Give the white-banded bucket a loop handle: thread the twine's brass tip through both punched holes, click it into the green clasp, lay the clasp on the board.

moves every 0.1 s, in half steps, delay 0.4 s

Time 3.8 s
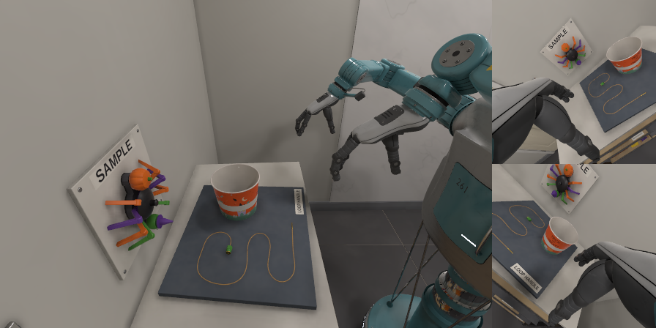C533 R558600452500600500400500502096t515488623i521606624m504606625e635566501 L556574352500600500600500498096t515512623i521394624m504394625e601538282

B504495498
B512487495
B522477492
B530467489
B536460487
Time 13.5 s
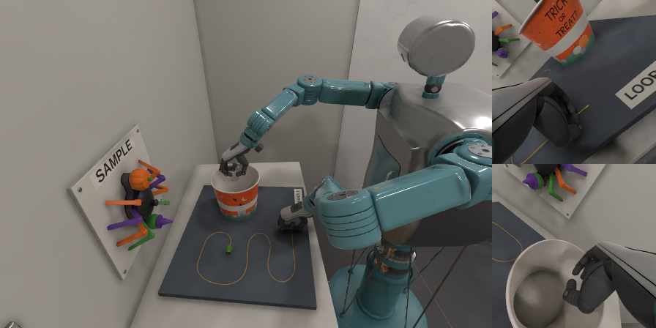C533 R482631434502600491401503513003t517534607i518560608m506544574e556573489 L530668401500600500599500488000t517462606i519447607m506457575e544587334

Lm500500497
Lm500500497
Lm500500497
Lm500500497
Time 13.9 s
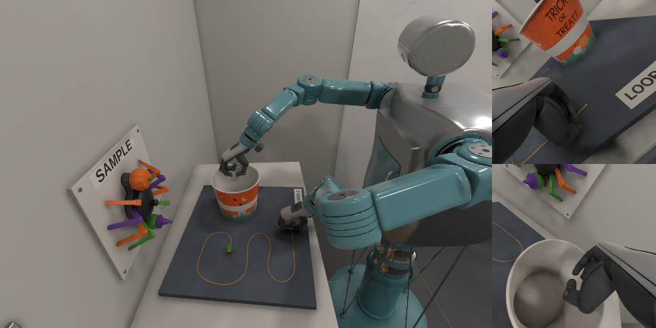C533 R482631434502600491401503513003t517534607i518560608m506544574e556573489 L530668401500600500599500488000t517462606i519447608m506457574e544586334

Lm500500497
L500500500
L500496500m500500497
L498486500
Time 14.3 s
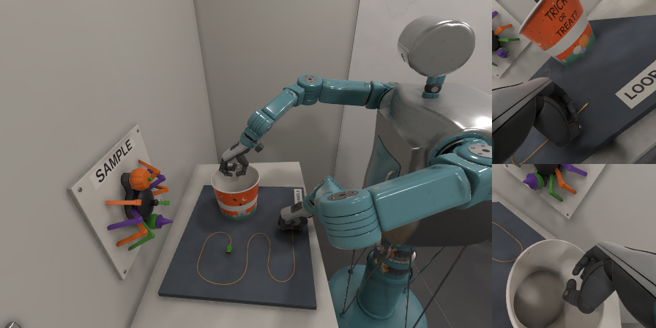C533 R482631434502600491401503513003t517534607i518560608m506544574e556573489 L530668401500600500599500488000t518461606i520448607m507457570e544587334

L494470500502500502500
L484456501506500508500m500499499
L470448498511500511500
L447446491513498517500e514474463
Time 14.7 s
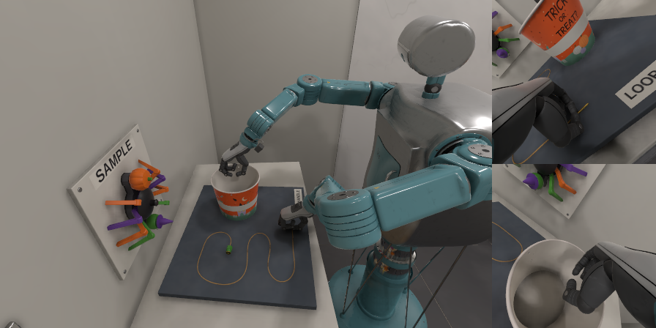C533 R482631434502600491401503513003t517534607i518560608m506544574e556573489 L530668401500600500599500488000t518461606i520448607m507457566e544586333

L423448485517498521500e519478455
L409450481520500525500e523486451
L403452480522500527500e523492453
L403454480522500527500e522498459
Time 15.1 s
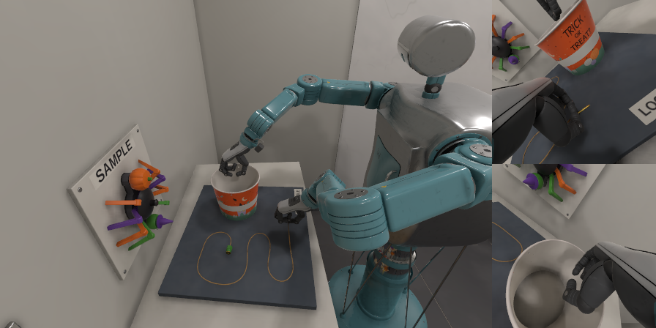C533 R482631434502600491401503513003t517534607i518560608m506544574e556573489 L525659401494600505599506488000t518461606i520448608m507456565e545583330

L403456482522500525500e518506469
L405460488519500523500e509510485
L408468496515498521500e500514500
L418476503513498517500e494516508
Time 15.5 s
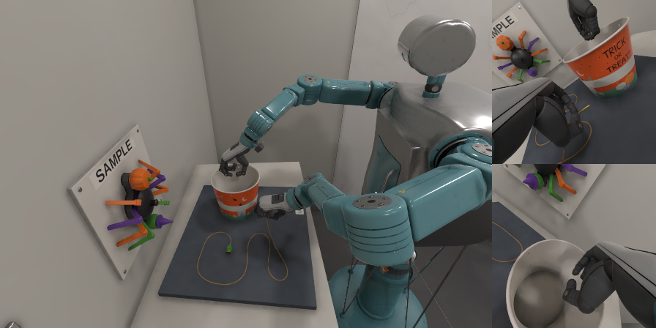C533 R482631434502600491401503513003t517534607i518560608m506544574e556572488 L508649398479596517597523491000t518461606i520448608m507456565e549579320

L434484506511500513500e493514512
L456490505507500510500
hold
hold
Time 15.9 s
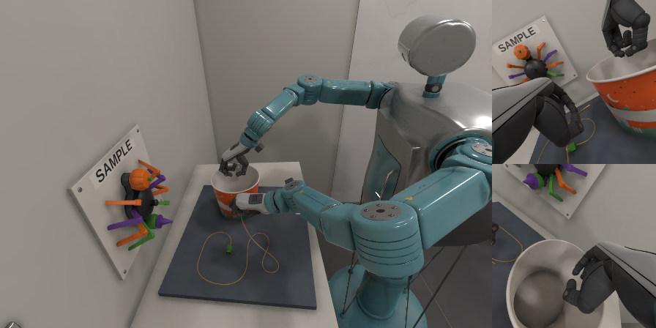C533 R482631434502600491401503513003t517534607i518560608m506544574e556572488 L485640396462587530591541496000t518461606i520448608m507456565e551580317

hold
hold
hold
hold
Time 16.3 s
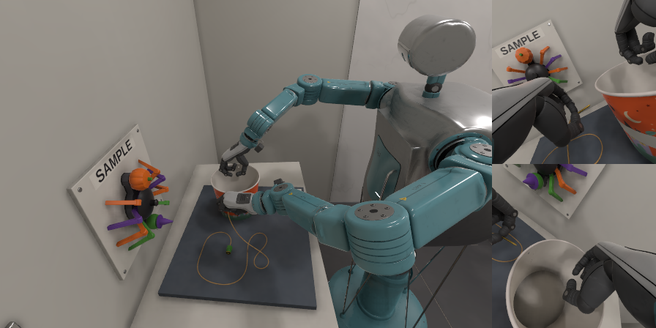C533 R482631434502600491401503513003t517534607i518560608m506544574e556572488 L477638397458584534589546497000t518461606i520448608m507456565e550582319

hold
hold
hold
hold
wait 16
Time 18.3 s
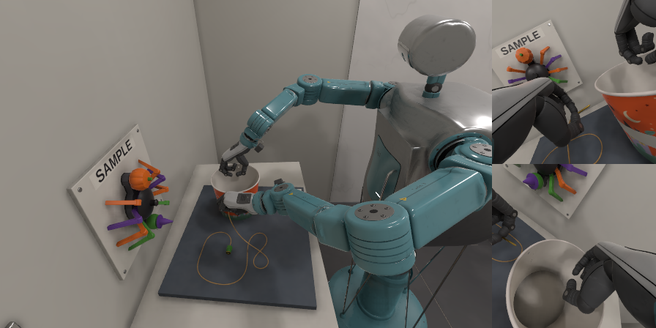C533 R482631434502600491401503513003t517534607i518560608m506544574e556572488 L477638397458584534589546498000t518461606i520448608m507456565e550583319

hold
hold
hold
hold
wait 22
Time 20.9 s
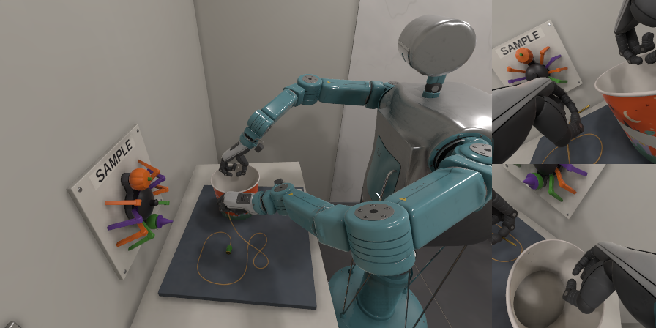C533 R482631434502600491401503513003t517534607i518560608m506544574e556572488 L477638397458584534589546498000t518461606i520448608m507456565e550583319

hold
R500500494 L500498508504504500500
R497504484 L501494516508506502500
R494508462 L501494522506506502500
R493512444 L502494528504504500500
R492512438 L502494528
R493512444498500500500 L503494524
R495510456 L503496520
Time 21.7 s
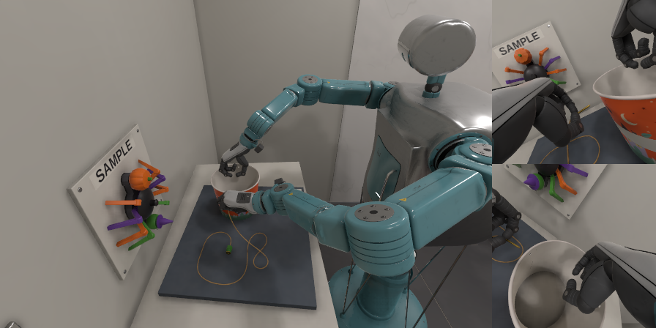C533 R482632433502600491401503513003t517534607i518560608m506544574e556573487 L477637399458583537589546497000t518461606i520448608m507456565e550583319

R496508470 L503496520e493494514
R497504480e501516480 L501498518e493494514
R497502486e499518488 L501498518e495496512
Re500514494 L501498512e496500508
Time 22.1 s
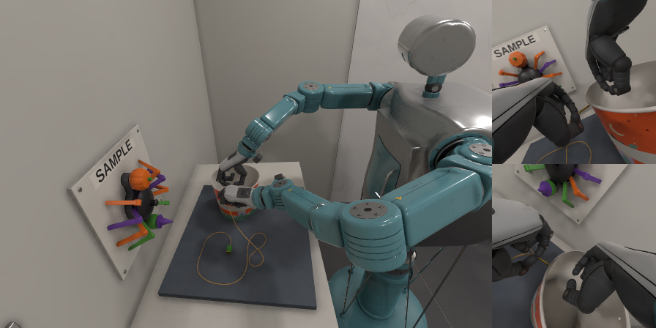C533 R481634421503600491401504513003t517534607i518560608m506544574e555576475 L478636404459582539589546496000t518461606i520448608m507456565e548584322

L500498508e498498504
hold
hold
R500500500
